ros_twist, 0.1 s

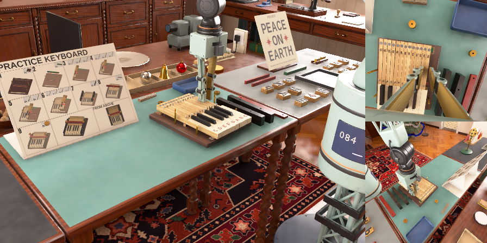R 294 -520 78, 0 0 -100, -100 -6 0, 21. Base. Camera 1239 386 624, -60 -66 -45, -75 66 3

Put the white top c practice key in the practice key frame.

twist: {linear: {x: 0.000, y: 0.000, z: 0.030}, angular: {x: 0.00, y: 0.00, z: 0.00}}
gripper: {position: 0.026}
cmd_vel: {linear: {x: 0.000, y: 0.000}, angular: {z: 0.00}}
